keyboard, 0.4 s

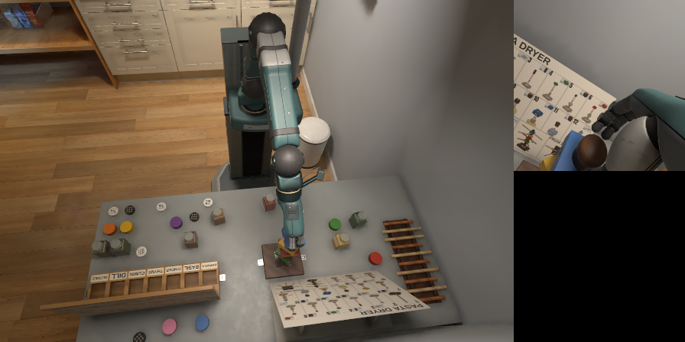R 135 767 252, 14 99 -1, -2 0 -100, 52, tips 13 13 124, 22 79 126, 4 80 125. Base. Camera 1115, 3 86 51, 100 -3 0

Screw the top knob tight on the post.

> a1 s1 q1 j1 x4 thumb 1 1 0 index -1 -1 -1 middle 0 -2 0
